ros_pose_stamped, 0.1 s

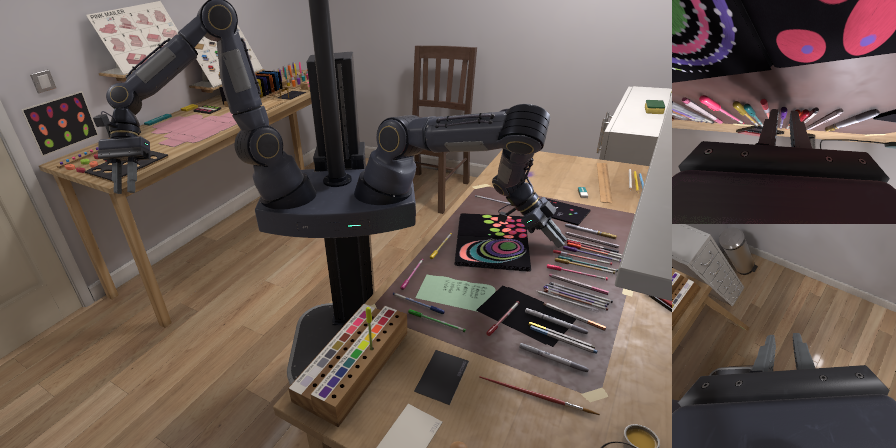R 312 -479 348, 61 2 -80, 3 -100 0, 24. L 128 635 26, 35 61 -71, -87 50 0, 16. Base. Camera 1304 171 820, -85 -12 -51, -8 99 -10
right_pose: {position: {x: 0.3124, y: -0.4794, z: 0.3478}, orientation: {x: -0.947, y: -0.015, z: -0.319, w: 0.006}}
right_gripper: {position: 0.0240}
left_pose: {position: {x: 0.1279, y: 0.6345, z: 0.0259}, orientation: {x: -0.465, y: 0.798, z: 0.191, w: 0.333}}
left_gripper: {position: 0.0159}
base: {forward: 0.0000, left: 0.0000, turn_left: 0.000}

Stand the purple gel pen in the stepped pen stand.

right_pose: {position: {x: 0.3124, y: -0.4795, z: 0.3478}, orientation: {x: -0.948, y: -0.015, z: -0.319, w: 0.006}}
left_pose: {position: {x: 0.1295, y: 0.6375, z: 0.0170}, orientation: {x: -0.464, y: 0.798, z: 0.192, w: 0.333}}
base: {forward: -0.0001, left: 0.0000, turn_left: 0.000}
